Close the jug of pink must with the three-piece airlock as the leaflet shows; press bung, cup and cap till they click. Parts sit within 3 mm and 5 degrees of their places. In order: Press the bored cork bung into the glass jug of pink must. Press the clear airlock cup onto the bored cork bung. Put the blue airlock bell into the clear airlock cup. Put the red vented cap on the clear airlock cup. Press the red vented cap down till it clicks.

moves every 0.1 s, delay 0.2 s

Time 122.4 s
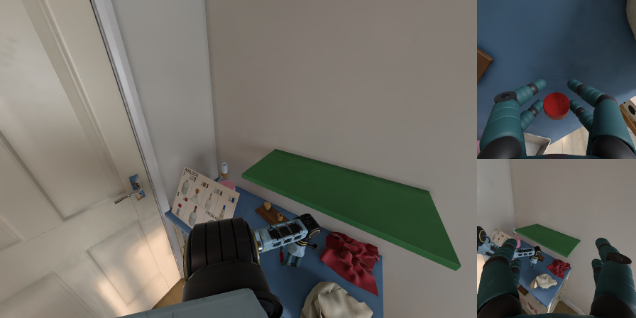C528 R584522216511510599598485490112t519434631i519566631m481566631r481434631e572590144 L552675352483599502492501400030t519523631i519477631m481473631r481527632e490615322 E579528

L470480505500492476500r500481495
L469477506500492476500m500519494r500481494
L467474507501491476500m500520494r500480494
L465470509501491476500
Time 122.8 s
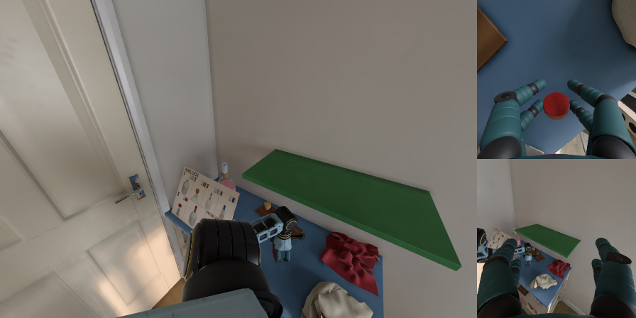C528 R585522216511510599598485490112t519434631i519566631m481566631r481434631e572590144 L543669353510599501501501400030t519523631i519477631m481473631r481527631e471614315 E579528

L462466510502491476500m500521494r500479494
L460460513502490477500m500521493r500478493
L457454515503489478500m500522493
L456449518503488479500m500523493r500477493e473488466
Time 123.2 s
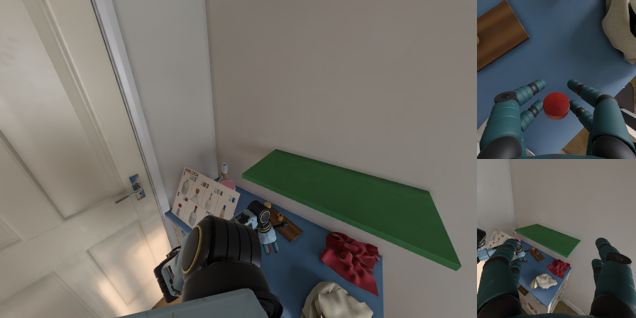C528 R585522216511510599598485490112t519434631i519566631m481566631r481434631e572590144 L533658357536593505511501401030t519523631i519477631m481473631r481527631e457612302 E579528

L456446520503488481500e479488473
L456445523502488484500r500476493
L457444526502487486500m500524492r500476492
L458446529503486488500m500525492r500475492
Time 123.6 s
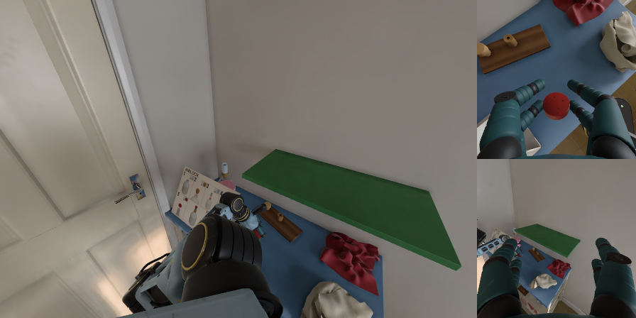C528 R585522216511510599598485490112t519434631i519566631m481566631r481434631e572590144 L519641363554583514524500403030t519523631i519477631m481473631r481527631e449609292 E579528

L458448532504484489500
L458453535505482489500m500526491r500474491
L458458537506480489500
L460464538506479489500m500527491r500473491
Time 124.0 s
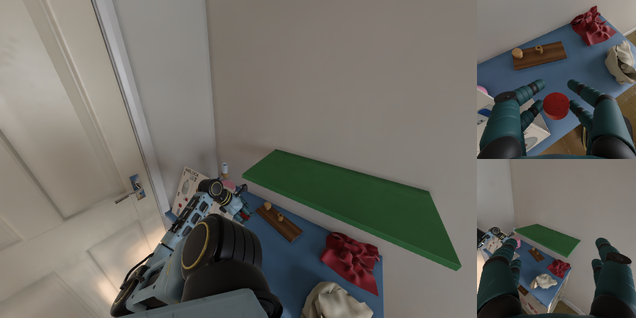C528 R585522216511510599598485490112t519434631i519566631m481566631r481434631e572590144 L506624373561575526540499408031t519523631i519477631m481473631r481527631e447607291 E579528

L462469538507478490500
L465475537508477490500m500528490r500472490
L468479536508477491500
L471481536508477492500m500529490r500471490
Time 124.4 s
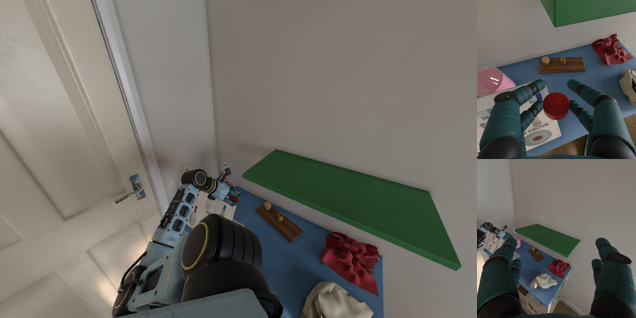C528 R585522216511510599598485490112t519434631i519566631m481566631r481434631e572590144 L494613386561565545560500420031t519523631i519477631m481473631r481526631e448607292 E579528

L474483537507477494500
L478485540508476495500m500530489
L481487544508476495500m500531489r500470489
L485489550508476495500m500531488
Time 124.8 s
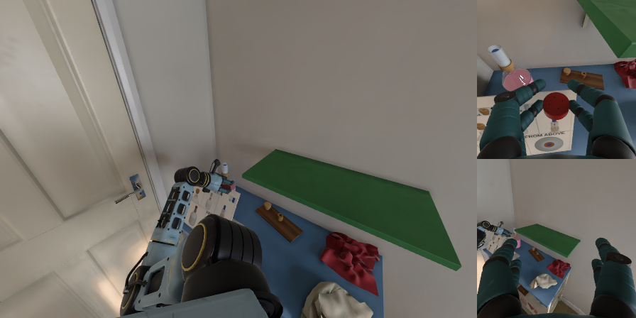C528 R585522216512510599598485490112t519434631i519566631m481566631r481434631e572590144 L485607399552557564578500437031t519523631i519477631m481473632r481526631e450609295 E579528

L489491555507476496500m500532488r500469489
L493492562507476496500r500469488
L496494566508476497500
L498495570509476498500m500533487r500468488
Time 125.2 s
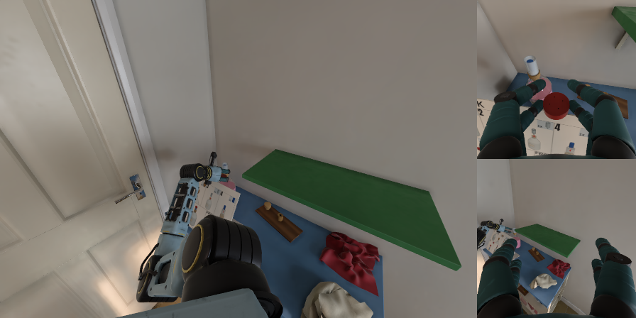C528 R585522216512510599598485490112t519434631i519566631m481566631r481434631e572590144 L481604416536549579591500459031t519523631i519477631m481474632r481526632e455610304 E579528

L500497570510477498500r500468487
L501499566510478499500m500534486r500467487e536494543
L501502559510481499500
L501507545509485499500m500535486r500466486
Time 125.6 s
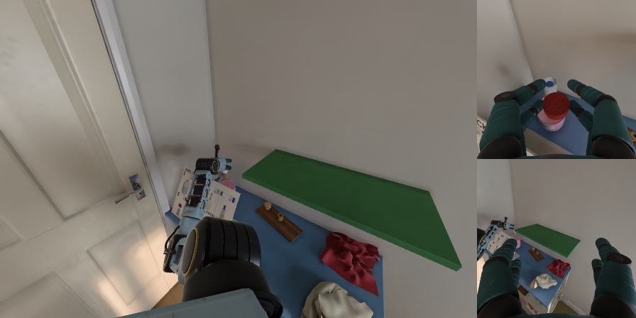C528 R585522216512511599598485490112t519434631i519566631m481566631r481434631e572590143 L480603439516541590599500483031t519523631i519477631m481474632r481526632e465609319 E579528

L500510531507489500500m500535485
L500509516
Lm500536485r500465485
hold
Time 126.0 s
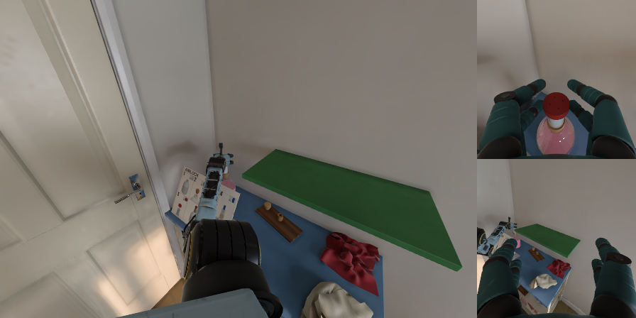C528 R585522216512511599598485490112t519434631i519566631m481566631r481434631e572590143 L480605452503533594600500497031t519523631i519477631m481474632r481526632e473607326 E579528

L499500500m500537484r500464485
Lr500464484
Lm500537483
Lm500538483r500463484
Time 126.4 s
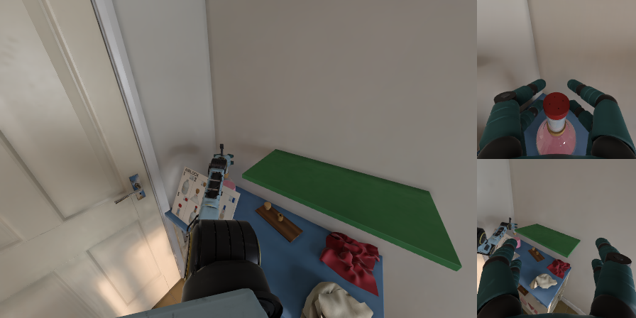C528 R585522216512511599598485490112t519434631i519566631m481566631r481434631e572590144 L480606453502533594600500498031t519523631i519477631m481474632r481526632e474607327 E579528

Lr500463483
L499499498r500462483
L498502498m500539482
L498506498r500462482
L498510498r500461482
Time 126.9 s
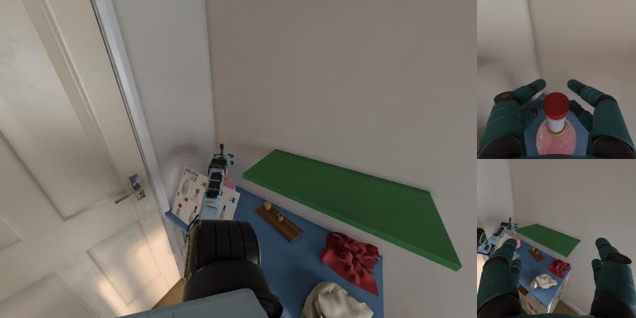C528 R585522216512511599598485490112t519434631i519566631m481566631r481434631e572590143 L480606453502533595600500498031t519523631i519477631m481474632r481526632e474607327 E579528

L499511498m500540481
L499509498r500461481
L499506498r500460481
hold
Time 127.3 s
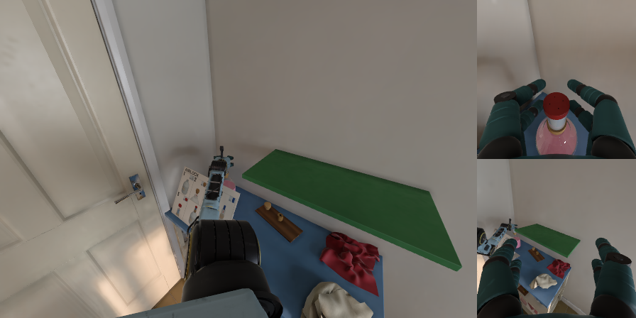C528 R585522216512511599598485490112t519434631i519566631m481566631r481434631e572590143 L480610453502533595600500498031t519523631i519477631m481474632r481526632e475608326 E579528

L499501499
hold
hold
hold
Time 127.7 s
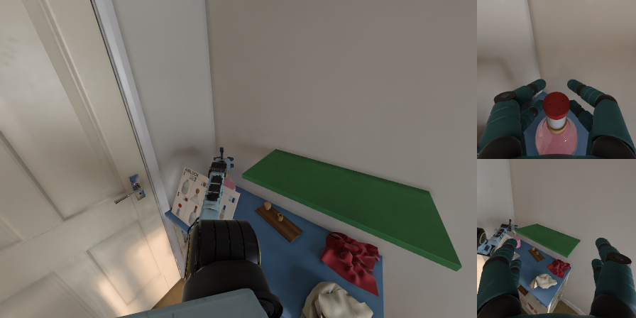C528 R585522216512511599598485490112t519434631i519566631m481566631r481434631e572590143 L480611453502533594600500498031t519523631i519477631m481474632r481526632e475608326 E579528

hold
hold
L499498498
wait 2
Lt500502500i500498500m500536484r500464484
Lt500512500i500489500m500492500r500508500
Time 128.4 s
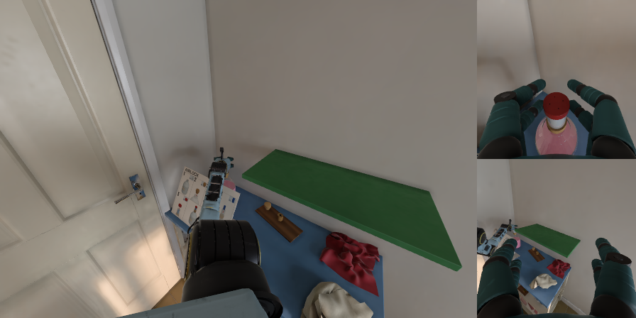C528 R585522216512511599598485490112t519434631i519566631m481566631r481434631e572590143 L480611452502533594600500498031t519523631i519477631m481474632r481526632e475608326 E579528

Li500489500m500487500r500513500
Li500490500m500486500r500514500
Li500495500m500487500r500513500
Lm500497500r500502500
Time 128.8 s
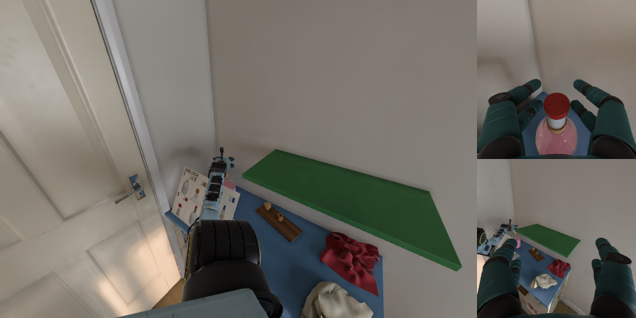C528 R585522216512511599598485490112t519434631i519566631m481566631r481434631e572590143 L480610452502533595600500498051t519534631i519467631m481464632r481536632e475608326 E579528

Lm500503500r500497500
hold
hold
hold
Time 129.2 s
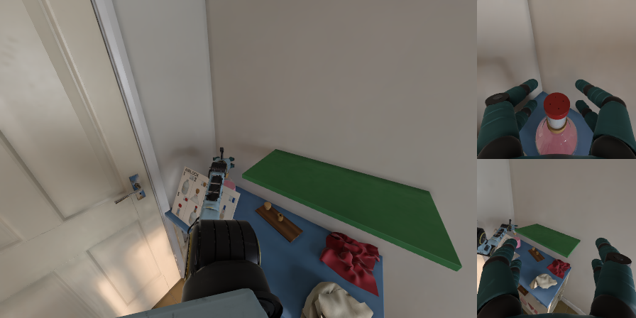C528 R585522216512511599598485490112t519434631i519566631m481566631r481434631e572590143 L480611452502533594600500498054t519535631i519465631m481463632r481537632e475608326 E579528

hold
L499489499497499499500t500494500i500506500m500506499r500494499
L499480500494499499500t500488500i500512500m500512499r500488499
L500478501489500499500t500488500i500512500m500512500r500488500e495483516
L500483501486500500500t500487500i500513500m500512500r500488500
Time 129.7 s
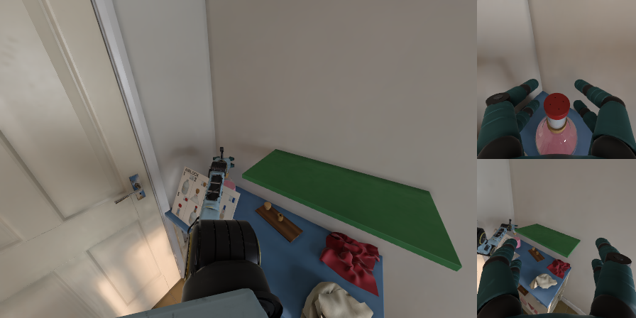C528 R585522216512511599598485490112t519434631i519566631m481566631r481434631e572590143 L480608453502535594600500498044t519530631i519469631m481468631r481532631e475608327 E579528

L500491502483500500500t500489500i500512500m500512500r500488500
L500495502482500500500t500494500i500506500m500506500r500494500
L500498502482500500500t500497500i500505500m500505500r500494500
L500499501484500500500t500497499i500504499m500504499r500496499
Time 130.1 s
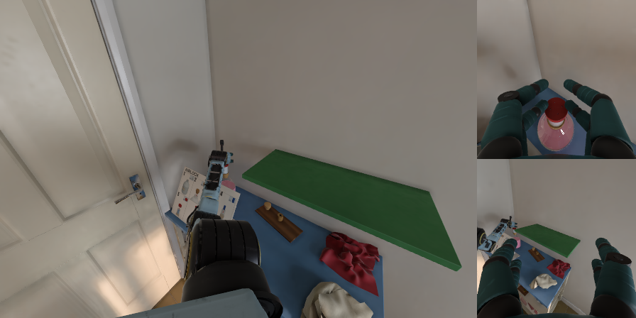C528 R585522216512511599598485490112t519434631i519566631m481566631r481434631e572590144 L480605453502550586600499498017t519516631i519483631m481482631r481519631e474601333 E579528

L499500500488500500500t500493497i500511496m500510496r500490496
L499501500492500500500t500499500i500501500m500502500r500498500
Lt500502501
L499501499
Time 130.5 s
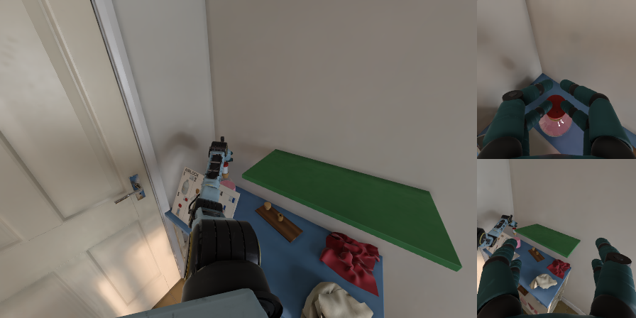C528 R585522216512511599598485490112t519434631i519566631m481566631r481434631e572590143 L480606454502563578600499498005t519511630i519490630m481488629r481512629e475595338 E579528

hold
hold
hold
hold
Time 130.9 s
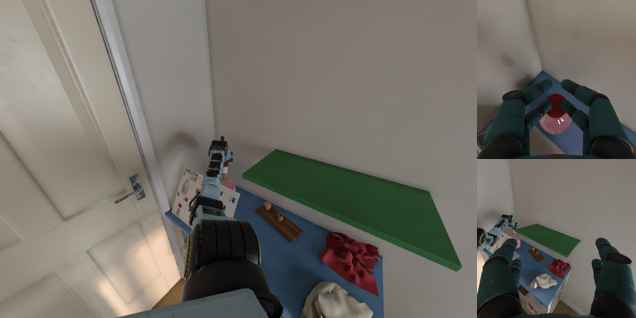C528 R585522216512511599598485490112t519434631i519566631m481566631r481434631e572590143 L480606454502564577600499498012t519514631i519486631m481486631r481514631e475594339 E579528

L500500499
L500501500
L499502500
L499503500
L498504500
L498504500
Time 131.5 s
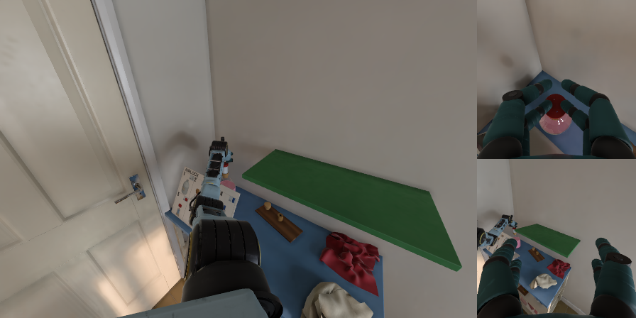C528 R585522216512511599598485490112t519434631i519566631m481566631r481434631e572590143 L480607454502564577600499498012t519514631i519486631m481486631r481514631e475594339 E579528

L498505501
L498506501
L498507501
L498509502
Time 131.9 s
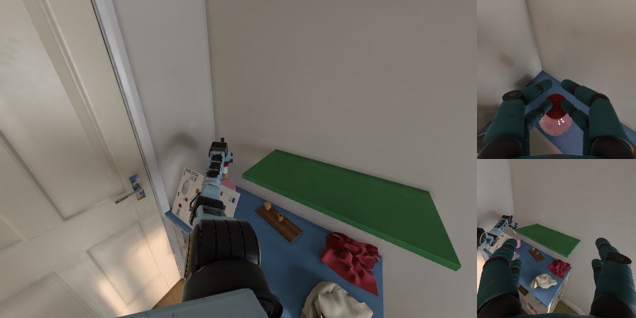C528 R585522216512510599598485490112t519434631i519566631m481566631r481434631e572590144 L480608455502564577600499498012t519514631i519486631m481486631r481515631e475594340 E579528

hold
hold
L498506501m500499501
L499504501
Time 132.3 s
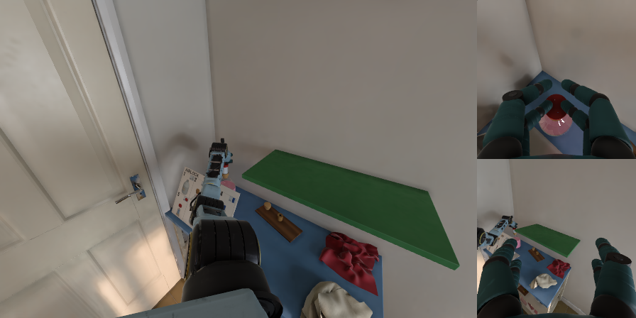C528 R585522216512510599598485490112t519434631i519566631m481566631r481434631e572590145 L480609456502564577600499498012t519514631i519486631m481486631r481515631e475594340 E579528

L499502500
L499500500
L499498499m500498501
L500496499
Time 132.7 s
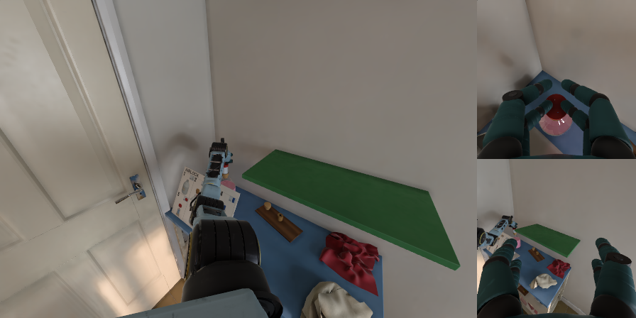C528 R585522216512510599598485490112t519434631i519566631m481566631r481434631e572590144 L480608455502564577600499498012t519514631i519486631m481486631r481515631e475594340 E579528

L500494498
L500492497
L499492497m500501500
hold
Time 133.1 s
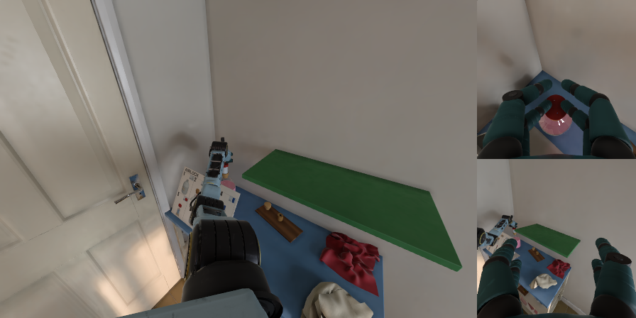C528 R585522216512511599598485490112t519434631i519566631m481566631r481434631e572590143 L480607454502564577600499498012t519514631i519486631m481485632r481515631e475594339 E579528

hold
hold
hold
L500489493t500512500i500488500m500489500r500511500
L499478486t500523500i500476500m500477500r500523500e493501497
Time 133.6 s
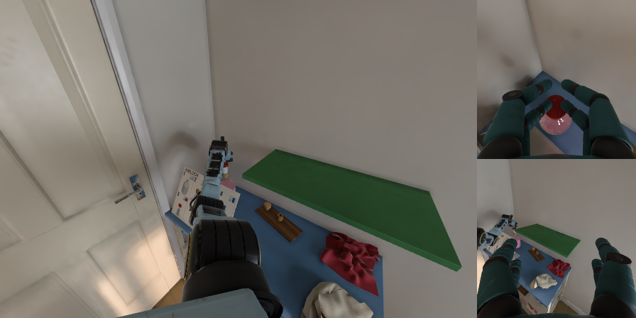C528 R585522216512511599598485490112t519434631i519566631m481566631r481434631e572590143 L480606454502564577600499498012t519514631i519486631m481486631r481515631e475594339 E579528

L499467474t500533500i500466500m500467500r500533500
L498462463m500473499r500527499
L498463451t500514499r500517499
L497468445i500493499
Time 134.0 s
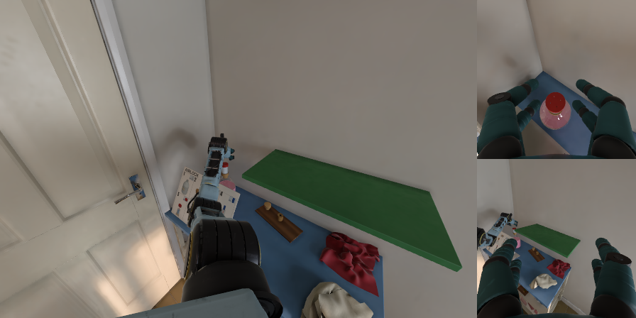C528 R585522216511511599598485490112t519434631i519566631m481566631r481434631e572590143 L480598448502564577600499498073t519546632i519457632m481457632r481543632e473596337 E579528

L498475447e490518480
L498482455e491514484
L498489470
hold
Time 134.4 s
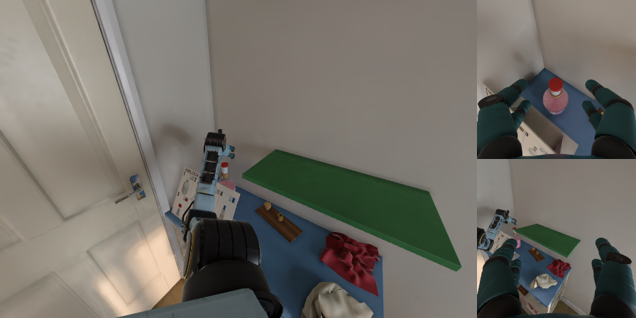C528 R585522216511511599598485490112t519434631i519566631m481566631r481434631e572590144 L480589432502563577600499498084t519550631i519450631m481450631r481550631e470602330 E579528

hold
hold
L499499498
hold
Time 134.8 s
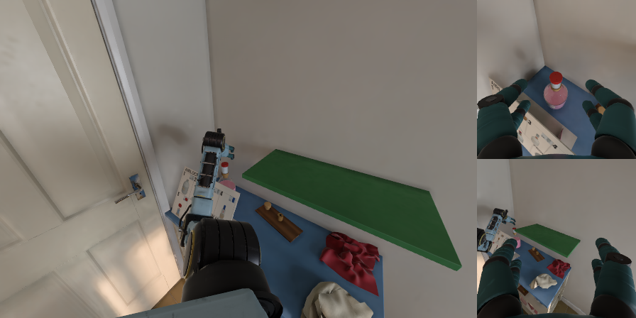C528 R585521216512511599598485490112t519434631i519566631m481566631r481434631e572590144 L480587428502564577600499498084t519550631i519450631m481450631r481550631e469603329 E579528

hold
hold
hold
hold
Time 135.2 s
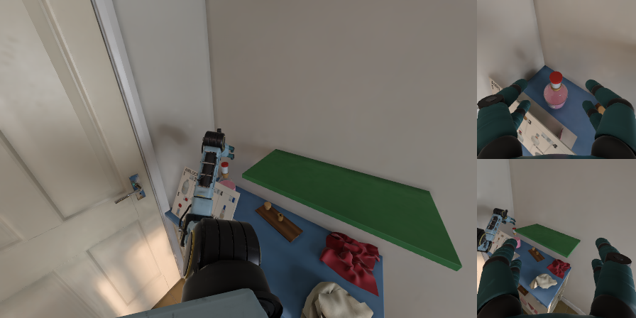C528 R585521216512511599598485490112t519434631i519566631m481566631r481434631e572590144 L480587428502564577600499498084t519550631i519450631m481450631r481550631e469603329 E579528

hold
hold
hold
hold
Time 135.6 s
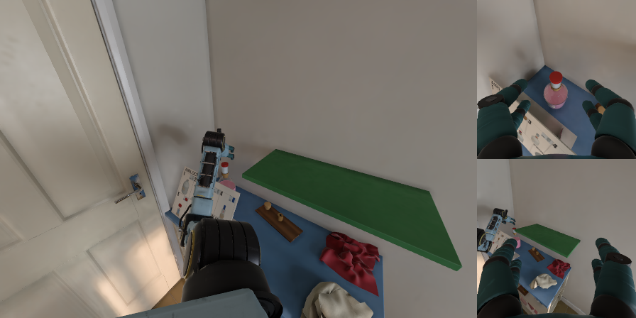C528 R585521216512511599598485490112t519434631i519566631m481566631r481434631e572590144 L480587428502564577600499498084t519550631i519450631m481450631r481550631e469603329 E579528

done
